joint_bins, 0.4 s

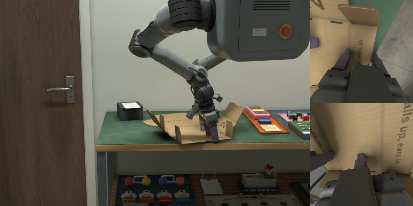R joints 70 -9 -124 33 -66 23 49, 494 -39 15, -25 0 -97, 97 -1 -25, 0. L joints 70 14 -117 94 -44 -21 70, 355 -17 20, 4 -24 -97, -100 6 -6, 66. Torso joints 766. Base. Camera -1347 793 610, 93 -30 -23, -31 -95 0

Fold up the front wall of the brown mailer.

128 128 128 128 128 128 128 0 135 136 131 136 131 138 115 175 128 128 128 128
